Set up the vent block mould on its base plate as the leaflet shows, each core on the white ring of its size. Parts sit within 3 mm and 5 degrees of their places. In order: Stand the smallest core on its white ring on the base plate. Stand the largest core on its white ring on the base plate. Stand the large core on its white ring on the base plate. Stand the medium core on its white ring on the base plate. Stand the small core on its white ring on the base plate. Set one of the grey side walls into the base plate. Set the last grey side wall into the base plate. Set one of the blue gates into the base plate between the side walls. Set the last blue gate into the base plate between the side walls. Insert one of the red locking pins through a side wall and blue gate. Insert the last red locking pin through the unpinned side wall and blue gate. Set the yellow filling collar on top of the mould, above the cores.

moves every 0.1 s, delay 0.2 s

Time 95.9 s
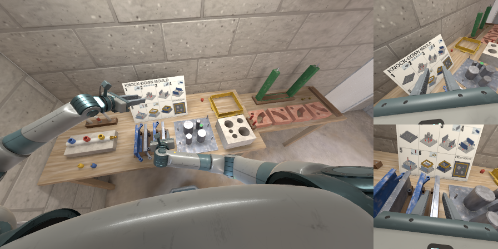C557 R461682350487558581599500516043e555648287 L436626374543557570585499448042e349591265 E491557

R501499499501500500474
hold
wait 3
R501491499 L500500498497499498500
R502483499 L498501497493497495500
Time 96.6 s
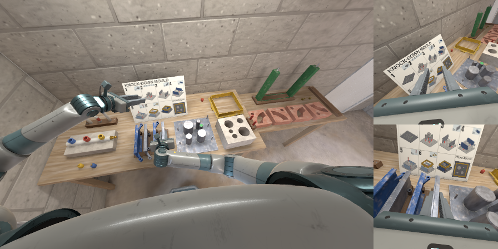C557 R461682350486558580599500516019e555648287 L436626374543557570585499448042e349591265 E491557

R502469499 L497502495488496492500
R503457500 L496502493485494489500
R510445500 L496503492482493487500
R520439503 L496503492481492486500
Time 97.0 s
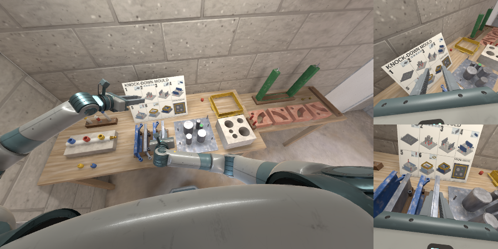C557 R462677350487558581599500516019e555647287 L435627374545560567586491451042e349590265 E491557

R534440506 L496502492480491486500
R547448509 L496502492480490487500
R559459511 L496502492480490488500
R565468512 L496502491480489489500
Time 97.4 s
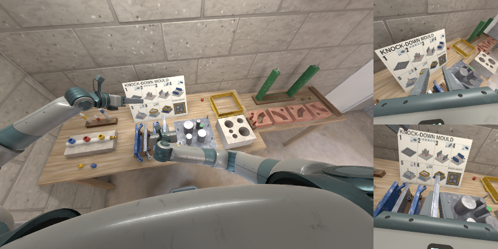C557 R468661351487558580599500517019e557645292 L434628372549566558587468462042e348588266 E491557

R570477513 L497502491480488489500
R571484513 L497502491479487489500
R572490513 L497502491479487490500
R572493513 L497502492480486490500
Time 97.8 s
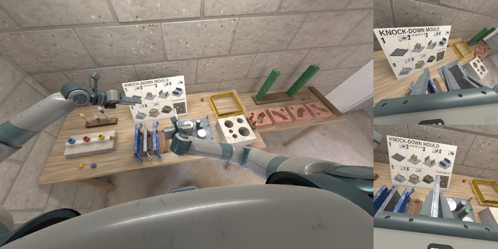C557 R487652355486558580599500517019e573642295 L432629369551571549585451482042e348586267 E491557

R572495512 L497502492480486491500
R573496513 L497503492481485491500
R572498512 L497503492481485492500
R571502512 L498503492481484493500
